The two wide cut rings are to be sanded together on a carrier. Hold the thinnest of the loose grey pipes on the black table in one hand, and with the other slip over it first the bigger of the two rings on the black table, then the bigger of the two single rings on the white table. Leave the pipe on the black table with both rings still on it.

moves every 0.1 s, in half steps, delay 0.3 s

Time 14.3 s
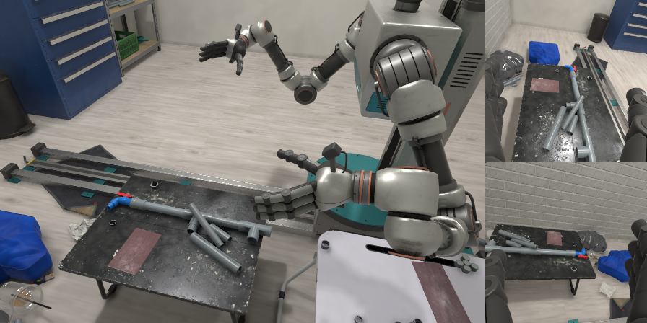C538 R489592510458515410412470536126t500425645i523574647m500574647r477574647e579638558 L524595356410524537536488593126t500576645i523426647m500426647r477426647e633634363

hold
R500494500 L500494500
R500482500e500482500 L500482500e500482500
R500466500e502464499 L500466500e501464502
R500454500e500454500 L500454500e500454500
R500448500e497454503 L500448500e498454494
R500450500e497456503 L500450500e498456494
R500458500e500458500 L500456500e500458497
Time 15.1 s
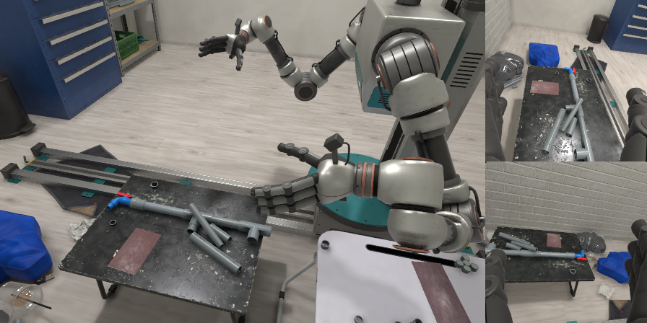C538 R489586510458515410412470536126t500425645i523574647m500574647r477574647e579634558 L524589356410524537536488593126t500576645i523426647m500426647r477426647e633630362

R500462500e502460499 L500462500e501460502
R500470500e506464498 L500472500e502464509
R500486500e506478498 L500486500e503478510
hold
hold
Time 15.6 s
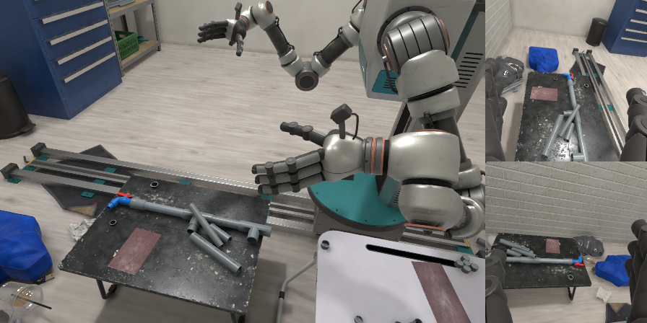C538 R489574510458515410412470536126t500425645i523574647m500574647r477574647e579622558 L524577356410524537536488593126t500576645i523426647m500426647r477426647e633618361

R500498500
hold
hold
B503500504
B509500511
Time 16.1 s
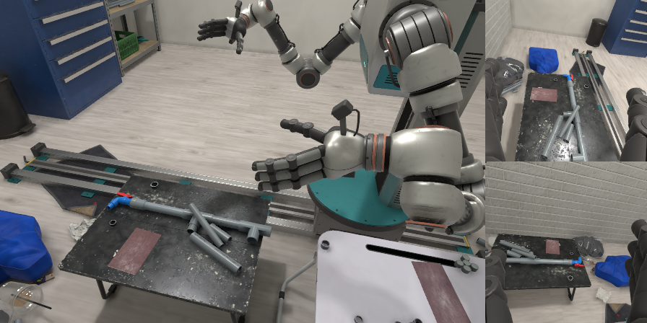C538 R489573510458515410412470536126t500425645i523574647m500574647r477574647e579619558 L524576356410524537536488593126t500576645i523426647m500426647r477426647e633615363

B516500521
B524500529
B531499538
B537498545
B543496552
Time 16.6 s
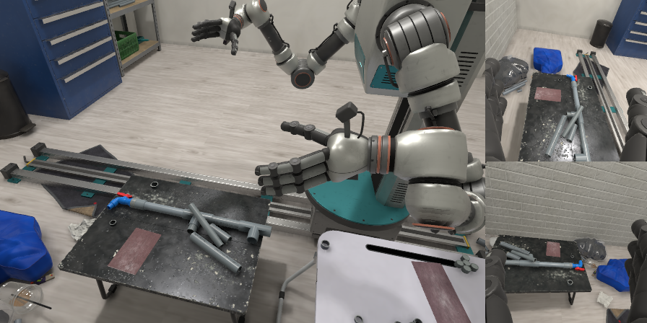C538 R481573503463515408410470531126t500425645i523574647m500574647r477574647e568619556 L525576352408523532530488595126t500576645i523426647m500426647r477426647e633615364

B549494559
B555491565
B559487569
B563484573
B565479576
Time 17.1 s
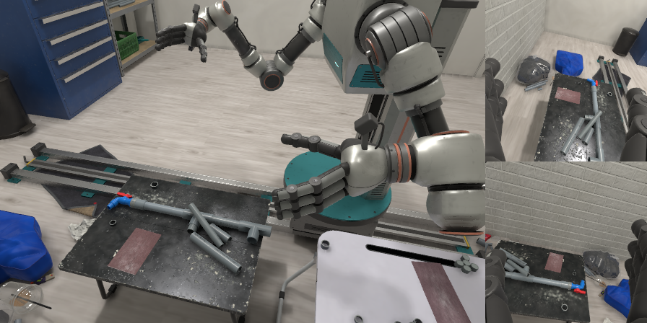C538 R457573481480515403406470515126t500425645i523574647m500574647r477574647e538619550 L527576340404523515513488598126t500576645i523426647m500426647r477426647e632615371

B565474577
B564471578
B562467578
B559464577
B555462575
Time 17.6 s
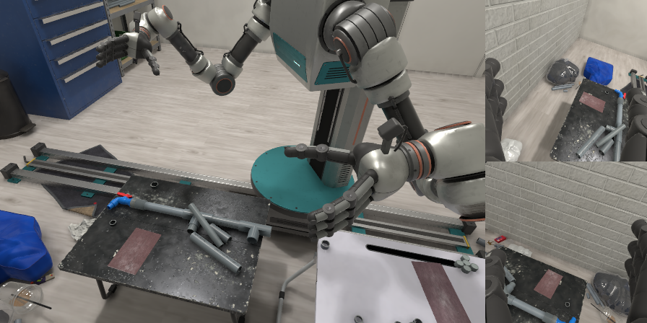C538 R426573448508515401405470488126t500425645i523574647m500574647r477574647e486619536 L533576332404524488485488598126t500576645i523426647m500426647r477426647e626615389

B549461572
B544461567
B538463562
B532465556
B526468549
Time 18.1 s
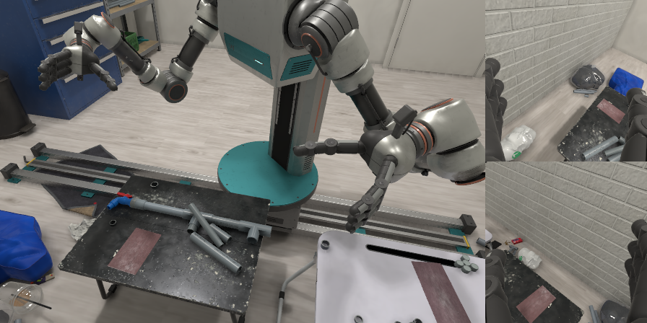C538 R407573417536515408413470461126t500425645i523574647m500574647r477574647e439619517 L543576336411524461458488590126t500576645i523426647m500426647r477426647e615615416

B521473542
B516478534
B511483526
B508488517
B504494508
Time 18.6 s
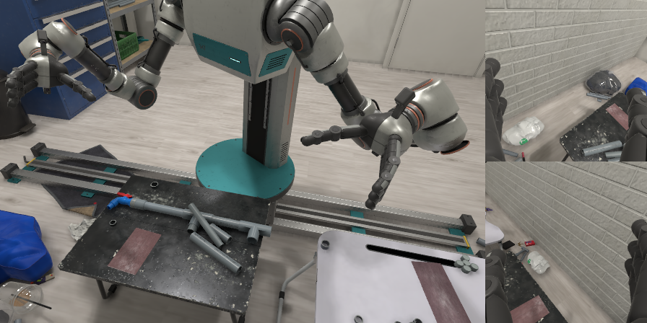C538 R402573399553515416422471445126t500425645i523574647m500574647r477574647e413619502 L550576345420524445441488580126t500576645i523426647m500426647r477426647e605615439

hold
hold
hold
hold
hold
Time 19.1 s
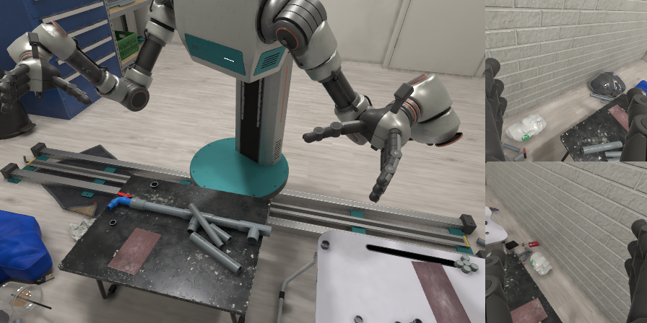C538 R401573396556515419424470442126t500425645i523574647m500574647r477574647e406619498 L552576348422523441438488578126t500576645i523426647m500426647r477426647e602615446

hold
Li500499500r500499500
Li500494497r500494497
Li500484492r500484492
Li500480488r500480488
Li500482489r500482489
Li500487491r500487491
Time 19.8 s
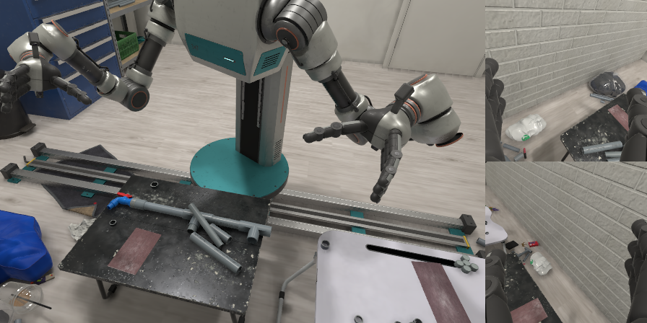C538 R401573396556515419424470442126t500425645i523574647m500574647r477574647e406619498 L552576348422524441438488578126t500576645i523423645m500426647r477423645e602615446

Li500492494r500492494
Li500494495r500494495
hold
R500504503t500504500i500496500m500496500r500496500 L496502498t500496500i500497498m500504500r500497498
R498514510506502501500t500509500i500491500m500491500r500491500 L485510497502500499500t500490500m500510500
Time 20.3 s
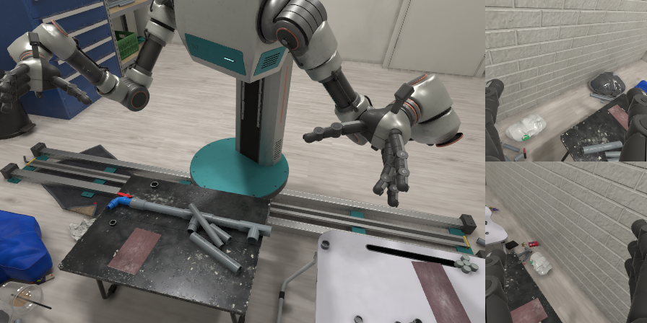C538 R401573396556515419424470442126t500425645i523574647m500574647r477574647e406619498 L552576348422524441438488578126t500576645i523401632m500426647r477401632e602615446

R497528521513504503500t500511500i500489500m500489500r500489500 L466520494503500495500t500488500m500512500
R494542534518508506500t500510499i500489499m500489499r500489499 L450530490505500491500t500489500m500511500
R492556543524510506500t500508499i500489499m500489499r500489499 L434540487507500489500t500492500m500511500
R490568550529510507500t500507500i500489500m500489500r500489500 L423548486507500489500t500493500m500511500
R488574554532512507500t500506500i500488500m500488500r500488500 L414552488508500488500t500494500m500511500
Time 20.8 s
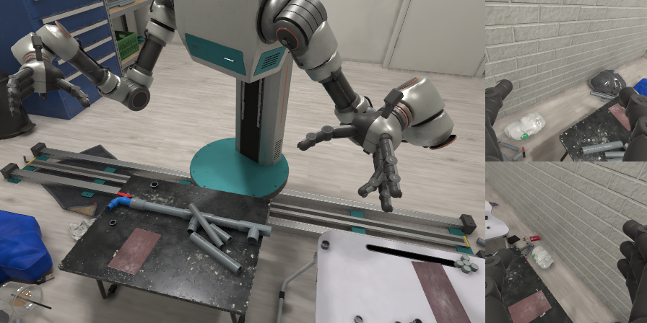C538 R401578399554521418423473442112t500434646i523564647m500564647r477564647e406620501 L547579347423527442438489577111t500566645i523397629m500437647r477397629e601616445

R489576556533512509500t500507500i500487500m500487500r500487500e502514553 L411554491510500487500t500494499m500511500
R492576556533512509500t500508500i500488500m500488500r500488500e504512549 L412554495508500485500t500493499m500511500
R489576556533512509500t500508499i500488500m500488500r500488500e501510551 L413556502510500484500t500492499m500511500
R489576556532512507500t500509499i500488500m500488500r500488500e500508550 L414556509510500484500t500492500m500512500
R489574556532512507500t500510500i500488500m500488500r500488500e503506547 L416556515511500485500t500491500m500512500
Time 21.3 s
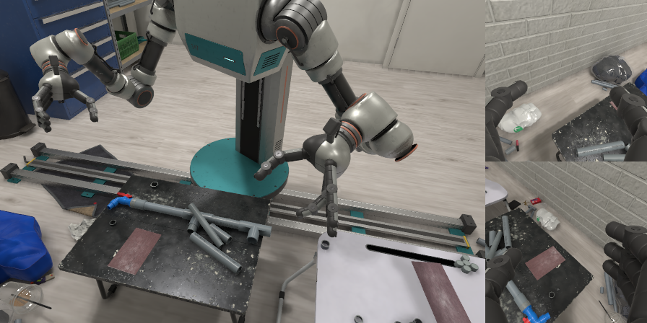C538 R397598413542547422418483445085t500443645i523546646m500546646r477546646e405624515 L525593344427539444437490577086t500556645i523397629m500452647r477397629e600616438

R489576556533512509500t500511500i500488500m500488500r500488500 L417556522511500485500t500491500m500511500e462518464
R489576556533512509500t500511500i500495500m500495500r500495500 L421556530510500484500t500491500m500505500e456522469
R491576555533512509500t500511500i500495500m500495500r500495500 L423556538512500483500t500491500m500504500e454522473
R490576553533512509500t500512500 L428556547512502483500t500490500e451524481
R491576555532512507500t500512500 L433554554510502484500t500489500
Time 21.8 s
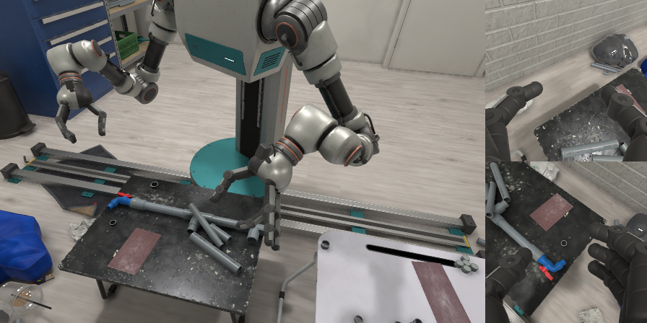C538 R394619429529571436413492451056t500456645i523530647m500530647r477530647e406627529 L502609347433554449435491575059t500545645i523397629m500469647r477397629e594620427

R489578556532512507500t500504500i500497500m500497500r500497500 L436552561510500484500t500496499i500501501m500508498r500501501
R490574553530512508500i500499500m500499500r500499500 L439550567511500485500t500499500i500501500m500500499r500501500e445526509
R492566546528510508500t500504500 L444548573511502485500t500496500m500499500e446526519
R492554538524508506500t500510498i500496499m500496499r500496499 L450546578511502485500t500496500i500499499r500499499e449524527
R495540528519506505500t500501500i500501500m500501500r500501500 L456544581510500487500i500496496r500496496e453522531
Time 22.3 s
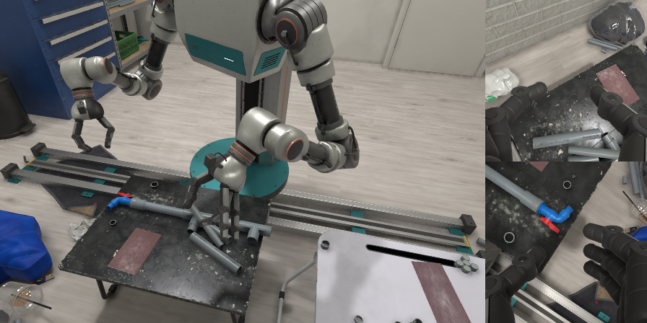C538 R391640444517589458408498460040t500468645i523526647m500526647r477526647e408627539 L483624361443568454434494575043t500534645i523397629m500474646r477397629e580626423

R497526518513504503500t500502500i500501500m500501500r500501500 L460540583510500487500i500496496r500496496e476508499
L463530578508502488500i500496497r500496497e515470396
R498502501 L471528568508502491500e527432316
R500500500 L478532568508502491500e494416305
L479536578509500490500i500499499r500499499e447424336
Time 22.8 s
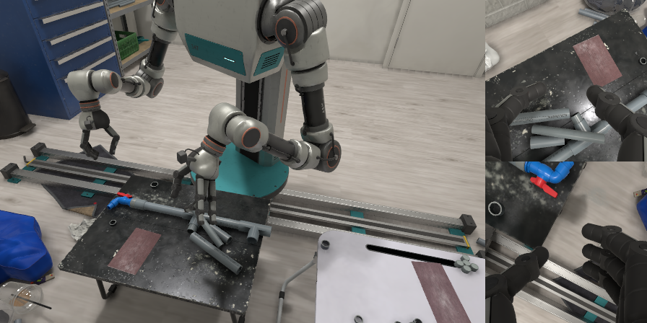C538 R389652453511596473406500466035t500472645i523525646m500525646r477525646e409628544 L469636383451578461433495574042t500531645i523400632m500471647r477400632e568632428

L477538582511500485500e413442380
L474538584511502485500e397466427
L472538588511502485500e394488466
L470538592511500485500e397506498
L467536592510500487500e403516518
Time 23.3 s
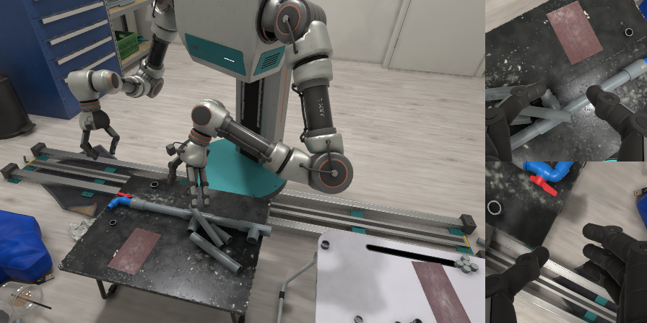C538 R389652453510596473406500466035t500473645i523526646m500526646r477526646e409627544 L462645404460585466433498574042t500531645i523397629m500471647r477397629e561615387

L465536589508502488500e411518530
L462538586509502490500e408510527
L459538581509500490500e400494521
L453538575508500491500e396482519
L448538569505500493500e396474519
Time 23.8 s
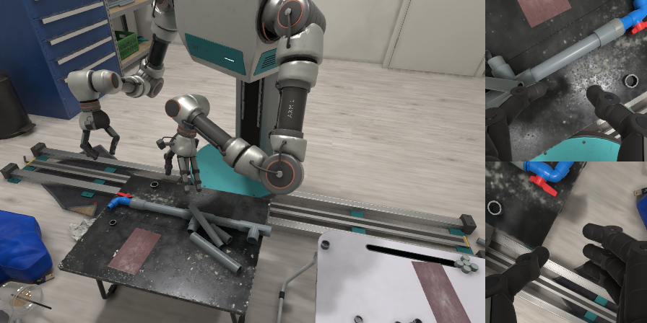C538 R389652453510596473406500466035t500473645i523526646m500526646r477526646e409627544 L453656428469591473433499574042t500531645i523397629m500471647r477397629e534617386

L446538560505500496500e403472521
L444534549503502497500e414470522
L448528538e427472522
L461520525e445474515
L476514515e465478508
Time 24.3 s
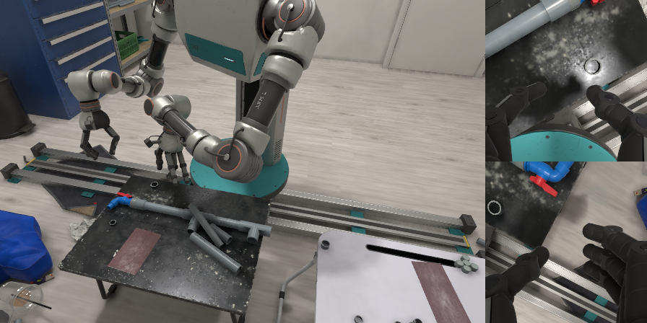C538 R389652453510596473406500466035t500473645i523526646m500526646r477526646e409627544 L440667447475594477433500574042t500531645i523397629m500471647r477397629e506612392

L490506506e484488503
hold
L500500500
hold
L499506498t500496500m500503500
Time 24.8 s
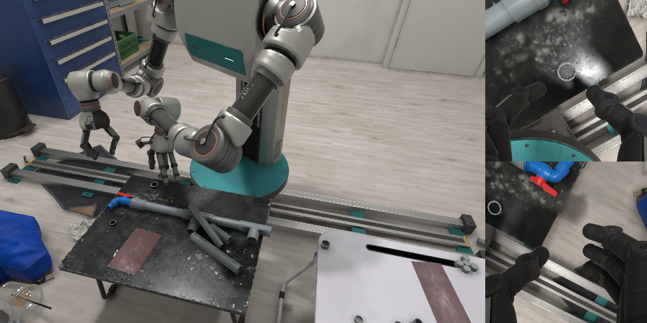C538 R389652453510596473406500466035t500473645i523526646m500526646r477526646e409627544 L432671452476594478433500574042t500531645i523397629m500471647r477397629e493606396

L495520497i500501501m500505499r500501501e490490498
L491536492t500499500i500501500m500501500r500501500e485486497
L488546489t500498500m500503500
L490548491t500494499i500503502m500509498r500503502
L491538492t500498500i500499499m500502500r500499499
L492526494t500499500i500499500m500499500r500499500
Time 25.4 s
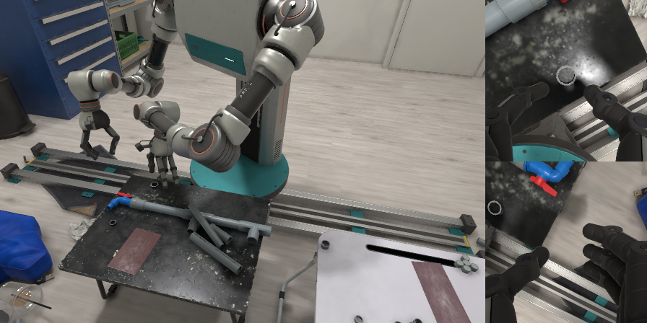C538 R389652453510596473406500466035t500473645i523526646m500526646r477526646e409627544 L431675451475594478433500574036t500528645i523398630m500474646r477398630e491605396

Lt500502500
Li500499500m500497501r500499500
hold
hold
L502502499t500496500m500504500
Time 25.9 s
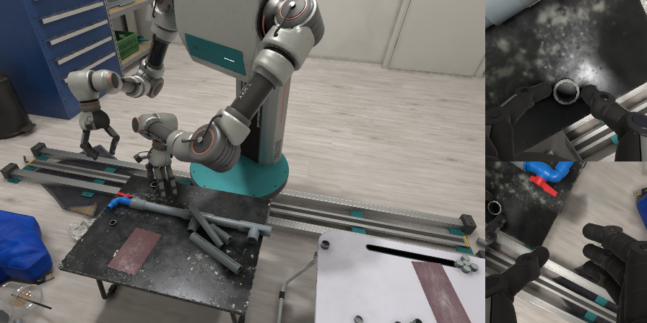C538 R389652453510596473406500466035t500473645i523526646m500526646r477526646e409627544 L429684449476594478433500574032t500526645i523397629m500476646r477397629e491607397

L502504499m500505500
L500504500m500505500
Lt500496500m500505500
Lt500496500m500505500
Lt500496500m500505500
Lt500500501m500502499
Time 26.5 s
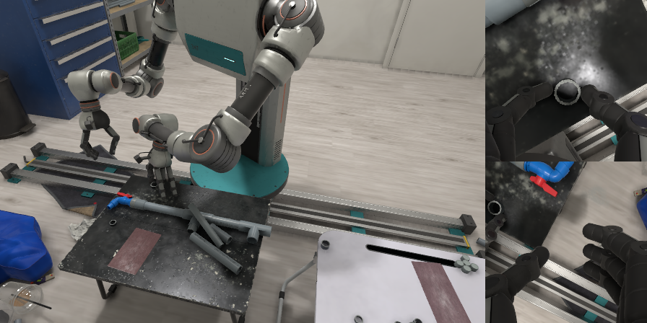C538 R389652453510596472406500466035t500473645i523526646m500526646r477526646e409627544 L429684449475594478433500574028t500524645i523399630m500479647r477399630e492607397

Lt500496499i500500499m500509497r500500499
Lt500491497i500503503m500516494r500503503
L500500500t500488495i500506505m500520492r500506505
L500486500t500490496i500507505m500515494r500507505
L499468498t500492497i500507505m500513495r500507505
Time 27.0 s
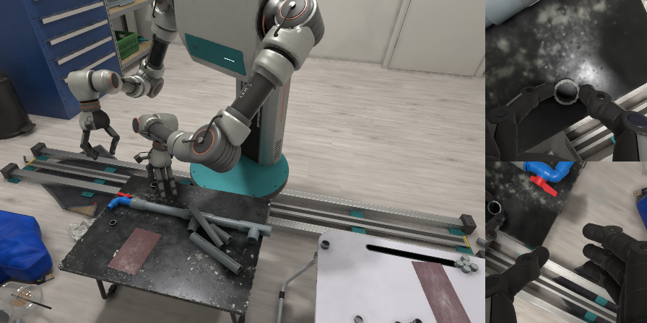C538 R389652453510596472406500466035t500473645i523526646m500526646r477526646e409627544 L429684449475594478433500574023t500522645i523399631m500481647r477399631e492607397

L500448497t500496499i500507505m500507498r500507505
L502434496500504500500i500507504r500507504
L502422490501512502500i500506504m500508497r500506504
L504416483503518503500t500493498i500505503m500511496r500505503
L508418478504524505500t500492497i500505503m500513495r500505503
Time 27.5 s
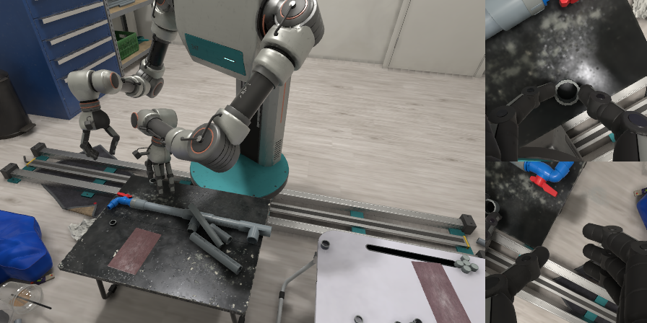C538 R389652453510596472406500466035t500473645i523526646m500526646r477526646e409627544 L429678449475594478433500574021t500522644i523408638m500483646r477408638e491604395

L509422474504530507500t500490497i500503502m500514495r500503502
L508430470505532509500t500489496i500503501m500516493r500503501
L508438470505534506500t500488496m500518493
L510442471505534506500
L508444472504532507500i500503501r500503501
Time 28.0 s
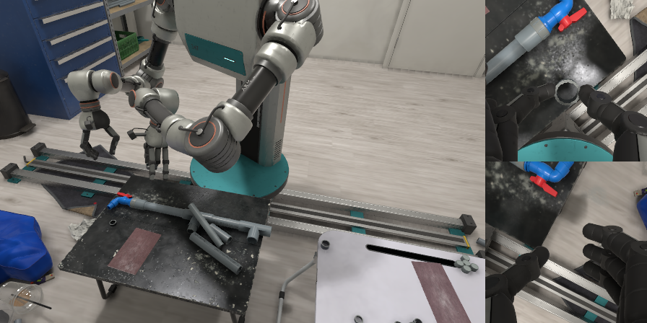C538 R389652453511596472406500466035t500473645i523526646m500526646r477526646e409627544 L430656444467593486449495586021t500522644i523416643m500483646r477416643e493593382

L507450474504528507500i500504502r500504502
L505458478504524505500
L504468483503518503500t500490497m500515495
L504480489503512503500t500492497m500513495
L501490494t500496499i500501500m500507498r500501500
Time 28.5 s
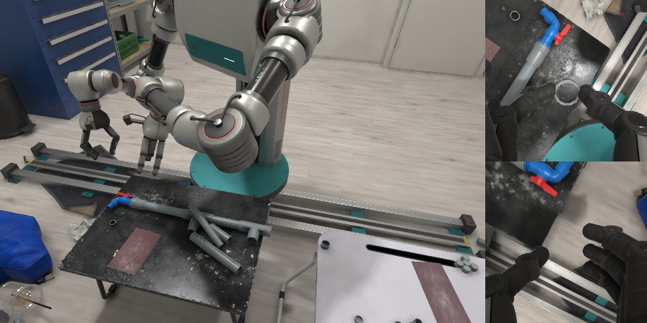C538 R389652453511596472406500466035t500473645i523526646m500526646r477526646e409627544 L433640437459591500477489597021t500521644i523420644m500483646r477420644e502580367

Li500500499r500500499
Li500499499r500499499
Li500497499r500498499
hold
hold
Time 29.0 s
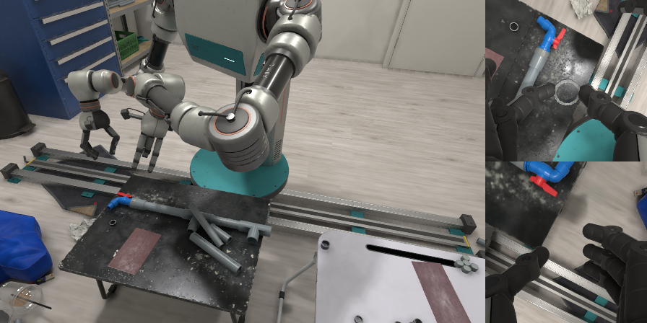C538 R389652453510596472406500466035t500473645i523526646m500526646r477526646e409627544 L433635435457590506487487598022t500522645i523423645m500482647r477423645e506575363

B498503502
B494510508
B489520517
B483530527
B477540535
B475548540
B474554544
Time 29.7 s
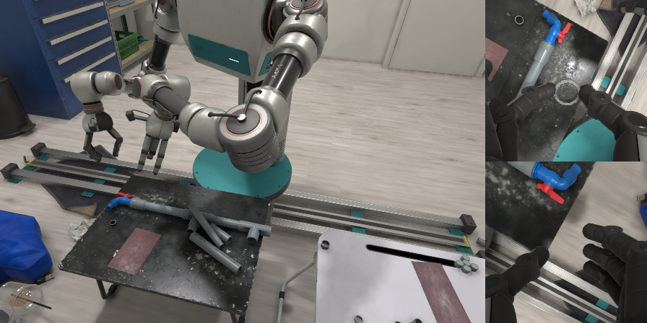C538 R395652449511596473407501463035t500473645i523526646m500526646r477526646e413627540 L440635432457590505484487598022t500522645i523420644m500482647r477421644e514575362

B474557547
B475559548
B478558547
B483555544
B486549539
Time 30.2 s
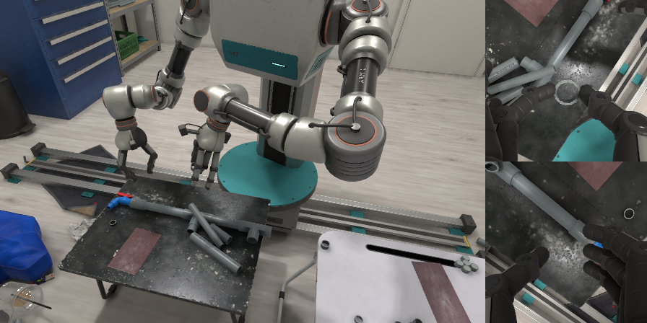C538 R433652425515596475414501449035t500473645i523526646m500526646r477526646e436627518 L480635415457590498469487594022t500522645i523420644m500482647r477421644e564575358

B489541533
B493532525
B496520516
B499508507
L498500501
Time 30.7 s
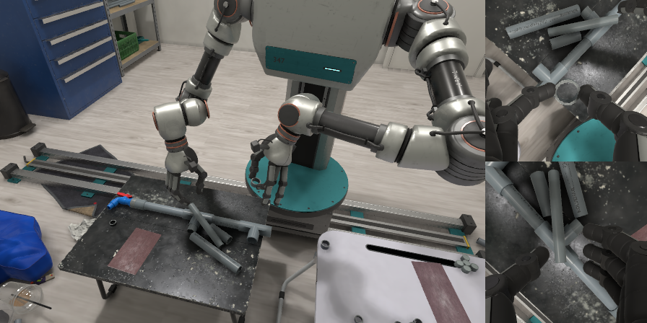C538 R474652402519596478423500436035t500473645i523526646m500526646r477526646e463627495 L522635400457590491455487588022t500522645i523420644m500482647r477421644e615575356

hold
hold
hold
hold
hold
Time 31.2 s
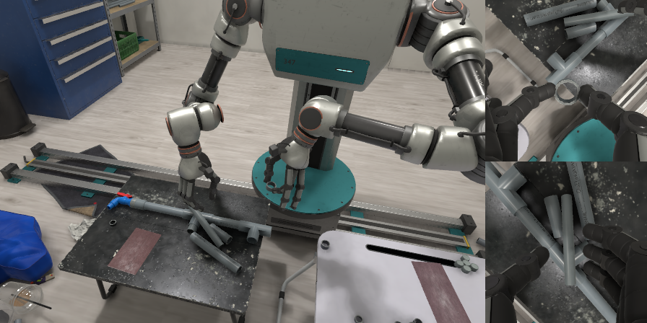C538 R482652398520596478425500434035t500473645i523526646m500526646r477526646e468627490 L530635397458590490452487587022t500522645i523420644m500482647r477421644e624575357

R495502504
R491504508500502500500
hold
hold
hold
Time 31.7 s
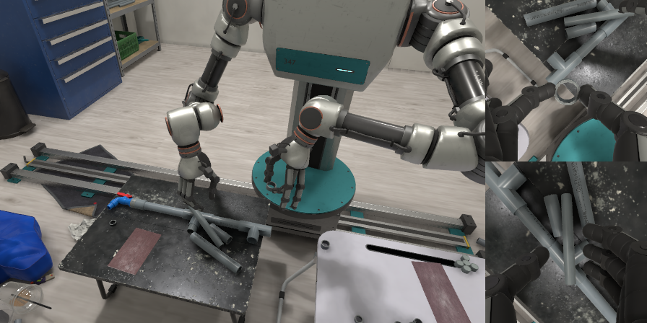C538 R481652398520596478425500434035t500473645i523526646m500526646r477526646e468627491 L530635397458590490452487587022t500522645i523420644m500482647r477421644e624575357

R500506500504500505500t500501500
R502512499509500508500t500507498i500497499m500497499r500497499
R502520496515500511500t500502500i500499500m500499500r500499500e485492473
R502526496520500515500t500508498i500496499m500496499r500496499e471482465
R500532497525502518500t500499501i500499501m500499501r500499501e469480456
